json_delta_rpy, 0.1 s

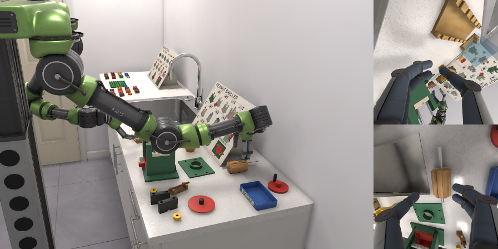R 726 -170 101, 1 26 -97, -5 -97 -26, 65, tips 0 -42 145, 12 41 147, -12 41 147. L 359 171 77, 75 -13 -64, 60 55 59, 13, tips 0 16 146, 12 -15 147, -12 -14 147. Base. Camera 124 -1182 709, 31 86 -39, 94 -33 3

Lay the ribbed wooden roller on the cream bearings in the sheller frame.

{"right": {"position": {"x": -0.2, "y": 0.0, "z": -1.5}}, "left": {"position": {"x": 0.0, "y": -0.8, "z": -1.8}}}
